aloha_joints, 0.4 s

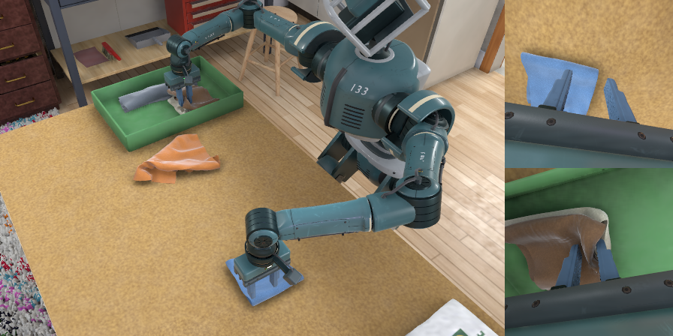R joints 82 86 -85 101 -91 88 -79, 382 -480 47, -1 0 -100, 100 7 -1, 22. L joints 106 42 -113 72 -74 84 117, 553 304 91, -3 0 -100, 100 0 -3, 46. Torso joints 279. Base. Camera 871 787 999, -37 -62 -69, -86 51 1
[1.850, 0.733, -1.969, 1.264, -1.292, 1.470, 2.039, 0.42, 1.434, 1.507, -1.485, 1.766, -1.588, 1.531, -1.385, 0.20, 0.279, 0.000, 0.000, 0.000]

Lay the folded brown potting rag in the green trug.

[1.850, 0.734, -1.969, 1.264, -1.292, 1.470, 2.039, 0.42, 1.439, 1.508, -1.479, 1.772, -1.585, 1.543, -1.381, 0.20, 0.279, 0.000, 0.000, 0.000]
